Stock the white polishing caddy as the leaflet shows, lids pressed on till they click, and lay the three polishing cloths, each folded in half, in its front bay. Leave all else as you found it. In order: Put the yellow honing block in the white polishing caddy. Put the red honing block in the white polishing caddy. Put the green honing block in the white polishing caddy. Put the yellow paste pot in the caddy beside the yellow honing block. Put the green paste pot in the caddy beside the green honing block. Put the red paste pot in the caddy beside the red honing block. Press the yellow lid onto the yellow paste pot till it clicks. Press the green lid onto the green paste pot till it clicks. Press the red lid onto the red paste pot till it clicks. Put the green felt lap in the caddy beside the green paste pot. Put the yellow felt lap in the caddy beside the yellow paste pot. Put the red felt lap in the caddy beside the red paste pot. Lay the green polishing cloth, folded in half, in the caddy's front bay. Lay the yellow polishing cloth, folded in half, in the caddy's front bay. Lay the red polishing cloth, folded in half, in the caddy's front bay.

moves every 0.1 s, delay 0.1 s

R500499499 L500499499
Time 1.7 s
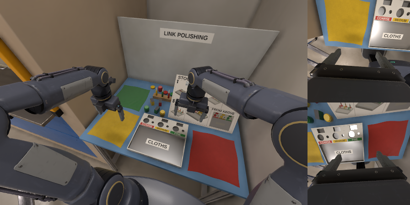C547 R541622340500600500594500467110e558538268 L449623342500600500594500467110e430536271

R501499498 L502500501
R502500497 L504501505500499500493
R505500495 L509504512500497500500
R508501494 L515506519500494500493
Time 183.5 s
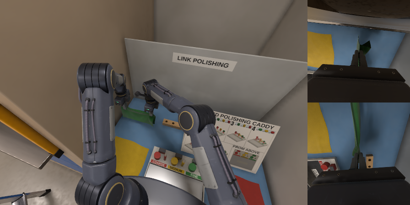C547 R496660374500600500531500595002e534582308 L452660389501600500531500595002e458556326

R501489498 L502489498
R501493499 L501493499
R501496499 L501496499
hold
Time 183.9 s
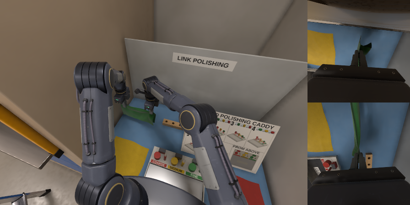C547 R497656374500600500531500595002e534580307 L452656389501600500531500595002e458554324

hold
hold
hold
hold
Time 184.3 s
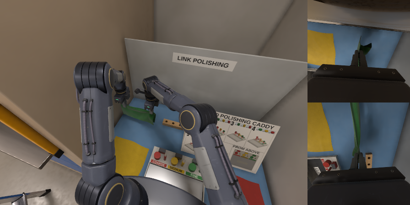C547 R497656374500600500531500595002e534580307 L453656389501600500531500595002e458553323

hold
hold
hold
hold
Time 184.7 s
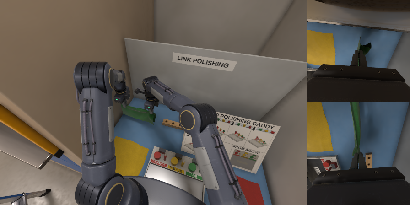C547 R497656374500600500531500595002e534580307 L453656389501600500531500595002e458553323

hold
hold
hold
hold
hold
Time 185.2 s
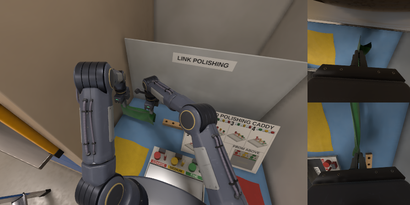C547 R497656374500600500531500595002e534580307 L453656389501600500531500595002e458553323

hold
B494499500
B483498500
B469497500
B457496500
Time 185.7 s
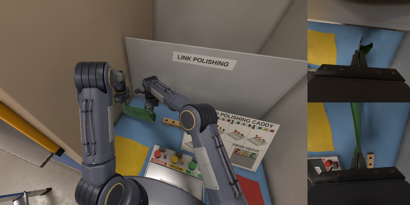C547 R497657373500600499531501595002e534580305 L452657388501600499531501595002e458553322

B446495500
B439494500
R501499498 B436494499
B437494499
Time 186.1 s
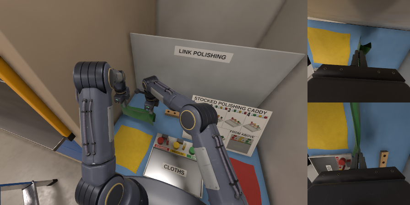C547 R497656374500600500531500595002e535580310 L452656388501600500531500595002e459553326

B442494500
B451495500
B462496500
B475498500
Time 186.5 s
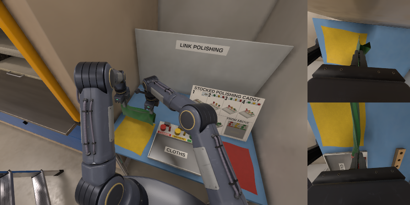C547 R497656375500600500531500595002e535580310 L453656389501600500531500595002e459554327

B489499500
hold
hold
hold
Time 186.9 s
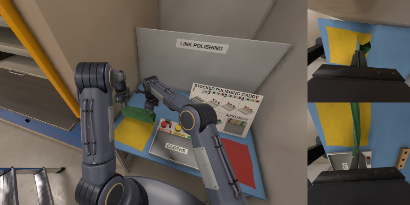C547 R497656374500600500531500595002e534581307 L453657389501600500531500595002e458554324

hold
hold
R501500499
L501500499
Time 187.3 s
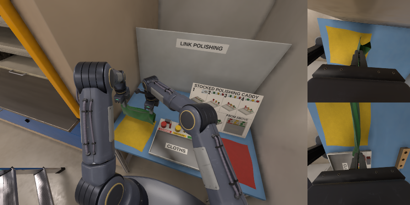C547 R497656374500600500531500595002e534580307 L453656389501600500531500595002e458553324

hold
hold
hold
hold
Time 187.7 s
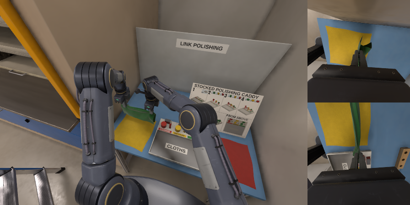C547 R497656374500600500531500595002e534580307 L453657389501600500531500595002e458554324

hold
R501499498
hold
hold
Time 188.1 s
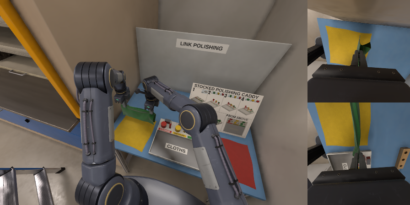C547 R497656374500600500531500595002e534580307 L453657389501600500531500595002e458554324

hold
hold
hold
hold
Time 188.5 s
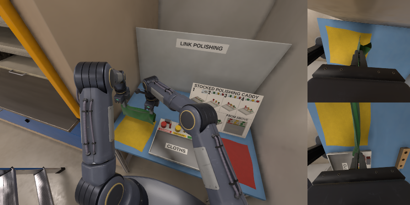C547 R497656374500600500531500595002e535580307 L453657389501600500531500595002e458554324

hold
hold
hold
R501499496 L501499496
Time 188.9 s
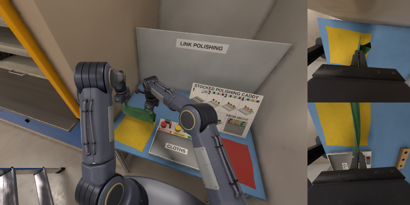C547 R497656374500600500531500595002e535580307 L453657389501600500531500595002e458554324

R501499493 L501498493
R502498488 L501498488
R502498483 L502498483
R502498476 L503499476
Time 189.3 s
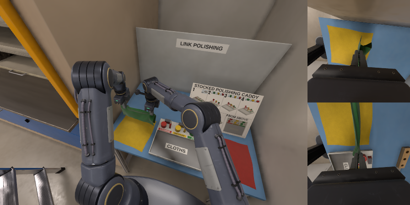C547 R497656371500600500531500595002e536578306 L453656385501600500531500595002e458552322

R503499471 L503498471
R505499467 L505498467
R507499465500501500500 L507498466500500501500
R510499464 L510499466
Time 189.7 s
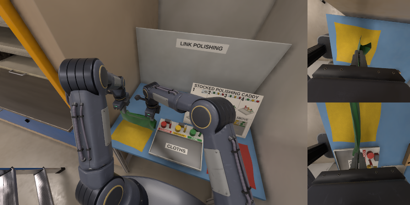C547 R498656361500600500531500595002e539567301 L454656376501600500531500595002e457547315

R513499466 L513499466
R517499468 L517499468
R520499470 L520499470
R522499472 L522499472
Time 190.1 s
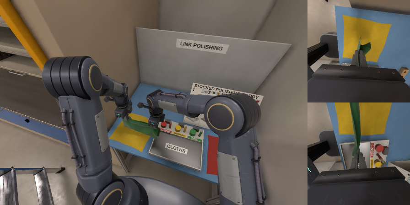C547 R504656346500600500532500595002e545557294 L460656360500600500531500595002e456541307

R524499473 L523499473500501500500
R525500473 L524499473
R525500473 L525499473
R524500473 L525500474
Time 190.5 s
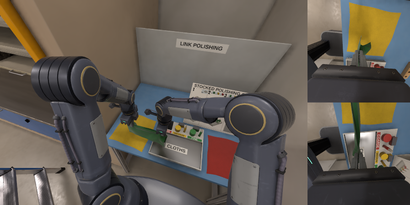C547 R514656335500600500532500595002e552550287 L469656350500600500532500595002e458538300

R525499473 L525500474
R526499473 L525499473
R525500473 L525499473
R525500473 L525500473
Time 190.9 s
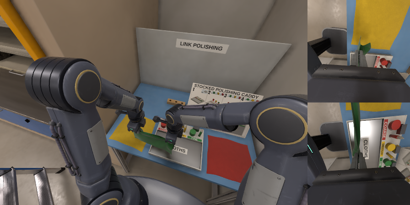C547 R524656324500600500532500595002e559545280 L479656339500600500532500595002e460536295

R525500473 L524500474
R524500474500501500500 L524499474
R524500473 L525500473
R525501473 L525502473
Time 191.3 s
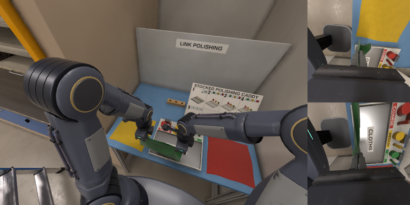C547 R534657313500600501533500595002e565541272 L490656328500600500532500595002e463535290

R524504475 L524504475
R523508478 L523508478
R520511481 L520511481
R517511486 L516511486
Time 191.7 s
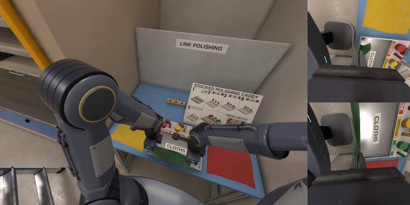C547 R543659304500600500533500595002e571539265 L499659319500600500532500595002e470534287

R512509489 L512509489
R508507492 L508506492
R505504495 L505504495
hold
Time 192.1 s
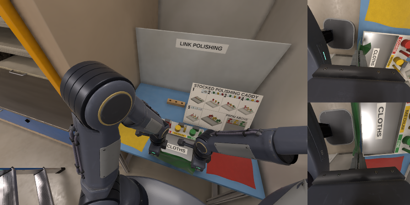C547 R548663300500600500533500595002e573539264 L504663315500600500532500595002e477536287

R500500499 L500500499
hold
hold
hold
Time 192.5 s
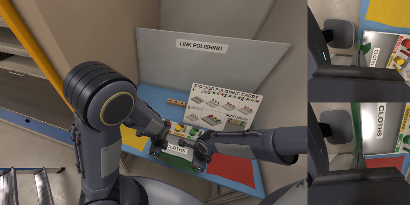C547 R549663300500600500533500595002e573539264 L504663315500600500532500595002e478536288

hold
R499500499
L499500499
hold
R499499500
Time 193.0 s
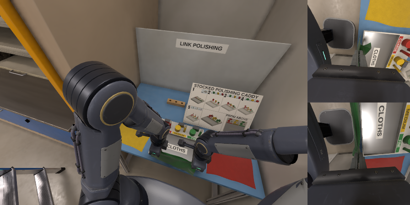C547 R548663300500600500533500595002e573539264 L504663315500600500532500595002e478536288

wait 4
R500501500 L500501500
R500503501 L500502502
R501505503 L500505504
R502507505 L501507505500501500500
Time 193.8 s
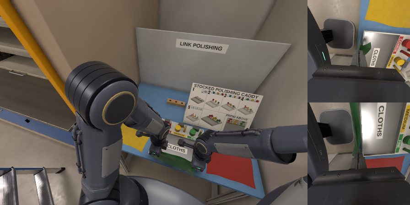C547 R548664300500600500533500595002e573539265 L504664315500600500532500595002e478536288

R503508508500500499500 L503508508
R503507511 L504507511
R504505513 L504507513
R505505513 L504506513
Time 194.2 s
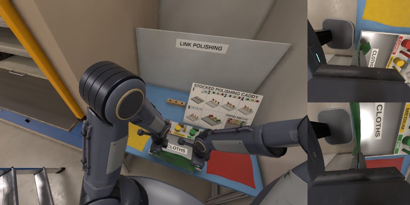C547 R549667303500600500532500595002e572541270 L505667319500600500533500594002e482538292

R504505512 L504505512
R504505513 L504505513
R504506513 L504506513
R504507512 L504506513
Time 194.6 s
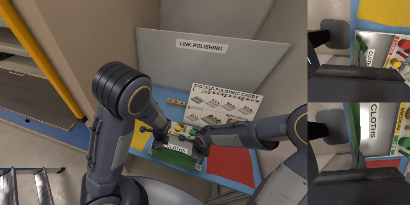C547 R551669309500600500532500595002e573544274 L507669324500600500533500594002e485541297

R504507512 L504506512
R504507511 L504507511
R504507511 L504508511
R504508511 L504509511
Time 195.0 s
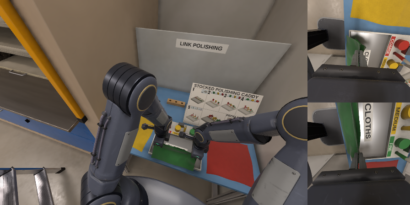C547 R553673315500600500532500595002e573547279 L509672330500600500533500594002e488544301

R504508512 L504508511
R503509511 L503508511
R503509511 L503509511
R503508510 L503509511
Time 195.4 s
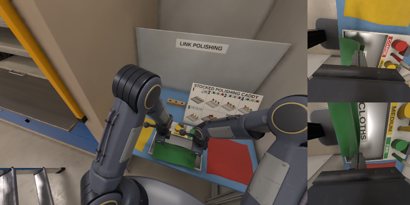C547 R555676319500600500532500595002e574551284 L511676334500600500533500594002e490548306

R503507509 L503507510
R503506508 L503506508
R502505506 L502504505
R501503503 L501503503
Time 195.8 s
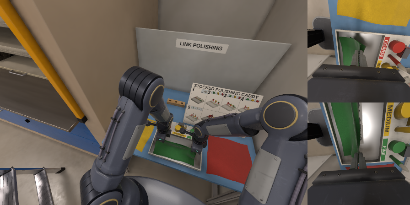C547 R556679323500600500532500595002e574554287 L512679339500600500533500594002e492551310

R500501501
hold
R500499499
hold
L500499500
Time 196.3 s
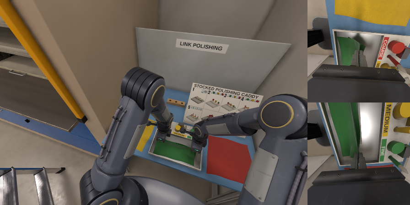C547 R557681325500600500532500595002e574555288 L513681340500600500533500594002e493552310

R500500500 L500500501
R500501501 L500501501
R501503503 L501503503
R502505505 L502505505
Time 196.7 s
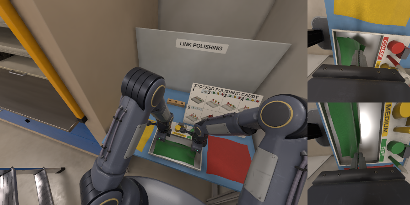C547 R557681325500600500533500595002e574555288 L513681340500600500533500594002e493552311

R502506507 L502506507
R502507508 L502507507
R503507508 L503507508
R503507508 L503508508
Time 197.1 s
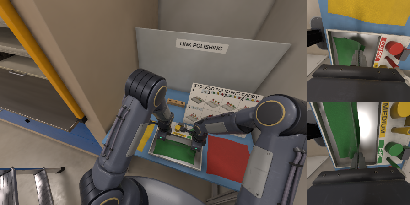C547 R558684328500600500533500595002e575558291 L514684344500600500533500594002e494555313

R503507508 L503508508
R502508507 L502508507500499499500
R502508507 L502508507
R502508507 L502508507
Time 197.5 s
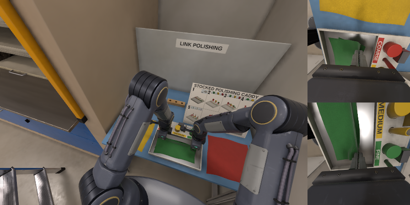C547 R559688332500600500533500595002e575561294 L515688347500600500532500595002e496559317

R502508506 L502508506
R502507505 L502506505
R501504503 L501504503
R501502502 L500502502
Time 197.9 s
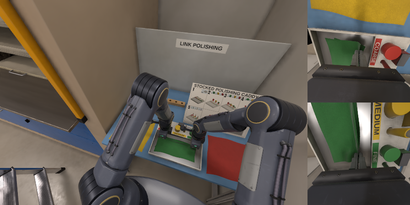C547 R560691334500600500533500595002e576565297 L516691350501600500532500595002e497562319

hold
hold
L500500499
hold
R499500499500500501510 L500500499500500500510
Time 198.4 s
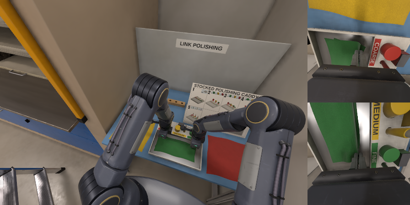C547 R561691335500600500533500595002e576565297 L517691350501600500532500595002e497563320

R499500499500500501507 L499499499500500500508
hold
hold
hold
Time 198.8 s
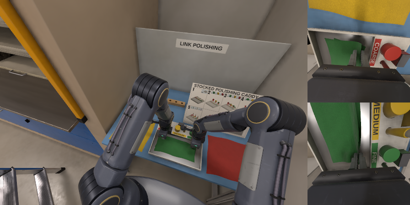C547 R561691335500600500533500595010e577565297 L517691350501600500532500595011e497563320

hold
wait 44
R500499500500500500509 L500499499501500500508
L500499500
R500499500500500500515 L500498500500500500514
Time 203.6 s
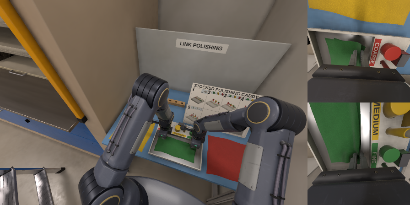C547 R561691335500600500533500595009e577566297 L517691350500600500532500595010e497563320

R500498500 L500498501
R500497500500500500519 L500497501500500500517
R500496501 L500496501
R500495501 L501495501
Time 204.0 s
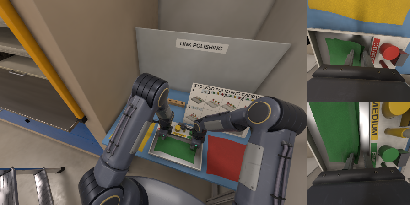C547 R561691335499600500533500595028e577565297 L517691351500600500532500595028e497563320

R501493501 L501493501
R501491501500500499504 L500491501500500500504
R500488501 L500488500
R499485500500500500504 L500486499500500500504
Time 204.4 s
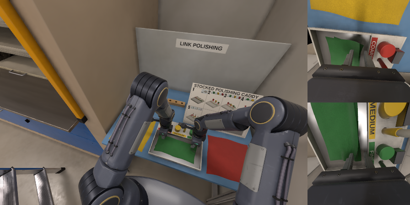C547 R561688336500600500533500595032e577564296 L517688352500600500532500595032e496561319

R499482497 L499482497e492489494
R499479495500500500506 L498479495500500500506e490486491
R497475493 L497474493e489483487
R496473491500500500506 L497473492500500500506e489483485
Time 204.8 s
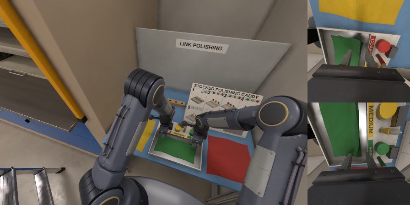C547 R561680335500600500532500595042e578560292 L517680350501600500532500595042e493556315

R497473491 L497474491
R498476492500500500504 L497477492500500501504
R498482495 L498482494
R498489496 L499488496500500500500
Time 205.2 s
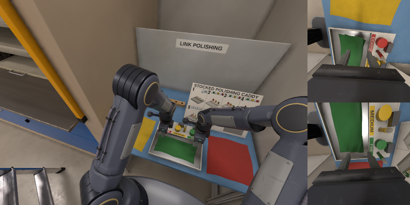C547 R560670333500600500533500595052e579553284 L516671348500600500532500595052e489549309

R499495498 L499494498
hold
R500499499
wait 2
R497500500 L497500501
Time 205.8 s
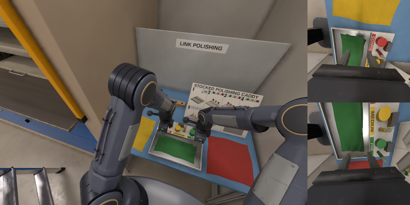C547 R560668332500600500532500595052e579551282 L515668347500600500532500595052e487547307

R493500502500500500497 L493500502
R487500504 L486500505
R481500506 L480500507500501500497
R474500508500501500500 L473500510
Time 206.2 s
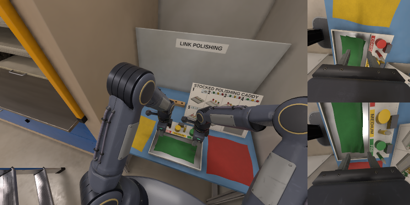C547 R557668333500600500533500595052e577552283 L513668348500600500532500595052e486547308

R469500510 L467500512
R467500511500501500497 L465500513500501500500
R466500511501501500496 L464501514500501500496
R466501511 L463501514
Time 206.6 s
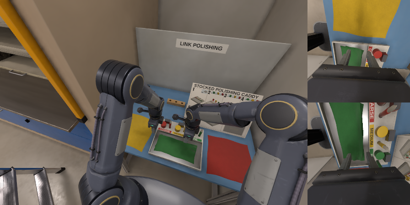C547 R545668337500600500534500594046e571554288 L501668353500600500534500594049e479547311

R465501511500501500500 L463500514
R465501512 L464500514500501500500
R466500512500501500496e475509511 L464500514500502500496
R466500512 L463501514
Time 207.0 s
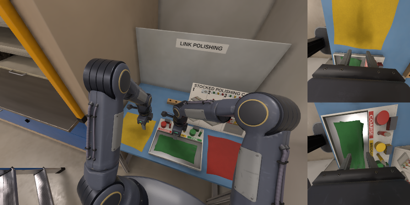C547 R531669342500600500535500594045e562557293 L486668360501600500534500594045e470547315

R466500511 L463500514
R466501511 L464500514501501501500
R466501511501501500496 L465500514501501501497
R466501512 L464501514
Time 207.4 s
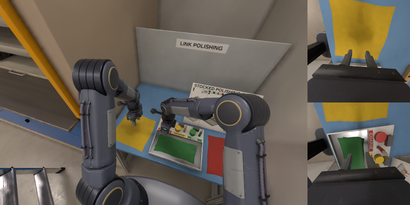C547 R517669348500600499536500593041e552561297 L471669366501600500536500593041e462549318

R467501511500501500500 L464500514500501500500
R467501511500501500500 L465501513
R467503511500501501497 L465502513500501500496
R470509510 L466506513
